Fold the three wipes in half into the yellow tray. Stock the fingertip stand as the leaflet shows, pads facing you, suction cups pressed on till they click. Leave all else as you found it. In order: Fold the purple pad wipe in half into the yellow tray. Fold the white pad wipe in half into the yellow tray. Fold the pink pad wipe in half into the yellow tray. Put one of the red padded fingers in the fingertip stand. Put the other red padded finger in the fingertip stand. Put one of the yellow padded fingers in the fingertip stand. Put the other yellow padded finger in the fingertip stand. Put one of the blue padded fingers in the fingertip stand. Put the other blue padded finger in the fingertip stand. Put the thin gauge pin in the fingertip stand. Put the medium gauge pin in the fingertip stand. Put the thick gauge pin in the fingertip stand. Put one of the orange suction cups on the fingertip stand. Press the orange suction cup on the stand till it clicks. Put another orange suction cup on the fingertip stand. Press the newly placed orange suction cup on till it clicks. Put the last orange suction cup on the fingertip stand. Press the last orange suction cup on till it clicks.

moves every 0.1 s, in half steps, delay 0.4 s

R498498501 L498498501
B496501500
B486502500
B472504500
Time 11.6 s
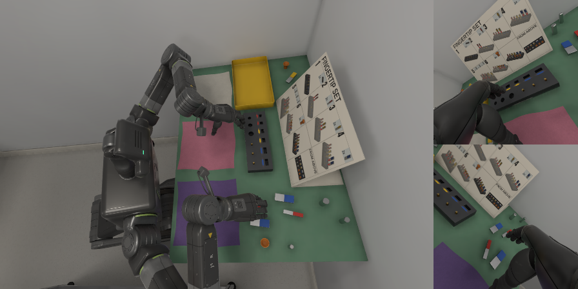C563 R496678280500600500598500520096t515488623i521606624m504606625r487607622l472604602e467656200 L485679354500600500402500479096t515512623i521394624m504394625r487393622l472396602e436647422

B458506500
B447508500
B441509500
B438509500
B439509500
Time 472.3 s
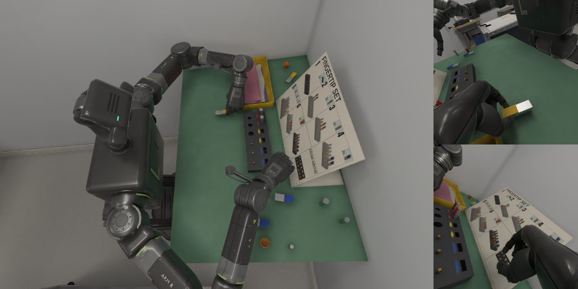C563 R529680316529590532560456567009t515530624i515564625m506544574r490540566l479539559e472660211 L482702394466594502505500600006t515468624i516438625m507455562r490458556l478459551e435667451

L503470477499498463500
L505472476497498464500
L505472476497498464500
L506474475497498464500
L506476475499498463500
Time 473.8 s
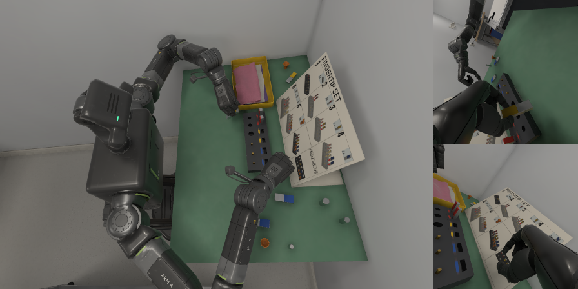C563 R529680316529590532560456567009t515530624i515564625m506544574r490540566l479539559e472660211 L492683378547588500501500600006t515468624i516438625m507455562r490458556l478459551e423660456

L528500472499500463500
L528502472497500464500
L528504472498498466500
L528504476498498466500
L529504478499498468500
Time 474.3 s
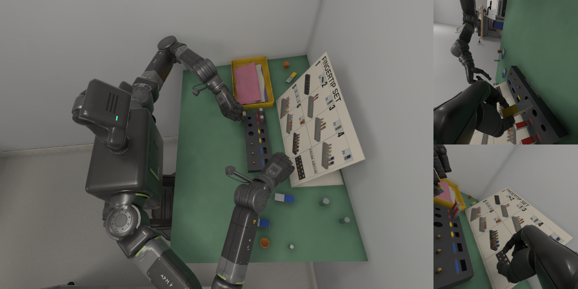C563 R529681316529590532560456567009t515530624i515564625m506544574r490540566l479539559e472660211 L499682372570571501499500600006t516468624i516438625m507455562r490457556l478459551e422661456

L533506481499500470500
L535508484499500475500
L536510490499500479500
L535510496500498484500
L531512498499498487500
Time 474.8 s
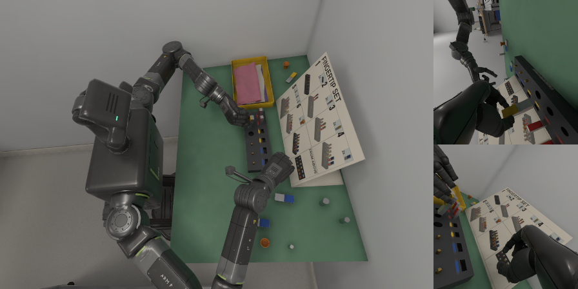C563 R529680316529590532560456567009t515530624i515564625m506544574r490540566l479539559e472660211 L508683366587549501498502600006t516468624i516438625m507455562r490457556l478459551e425667455

L525512499500498488500
L513514499500500493500
L504514500
L499510498
hold
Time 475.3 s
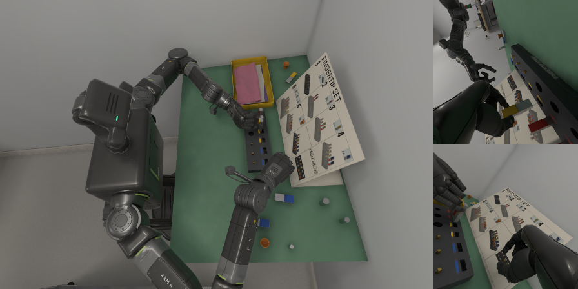C563 R529680316529590532560456567009t515530624i515564625m506544574r490540566l479539559e472660211 L516685364593536501498503600006t516468624i516438625m507455562r490457556l478459551e429674452

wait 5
L498498501
hold
hold
hold
L497498499502502499500
L497500499502504499500
